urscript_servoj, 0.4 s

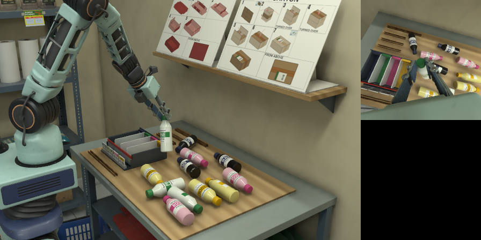R joints 50 28 72 132 -92 29 62, 521 94 222, 57 7 -82, 44 -87 23, 26. Torso joints 436. Base. Camera -231 -1136 726, 53 78 -34, 83 -56 -1
servoj([0.8795, 0.4862, 1.2649, 2.3051, -1.6030, 0.4976, 1.0869])
rq_move(207)
set_torso([0.436])
set_base([0.000, 0.000, 0.0000])

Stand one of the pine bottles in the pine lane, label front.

servoj([0.6192, 0.6391, 1.3324, 2.3878, -2.0671, 0.8380, 1.9113])
rq_move(254)
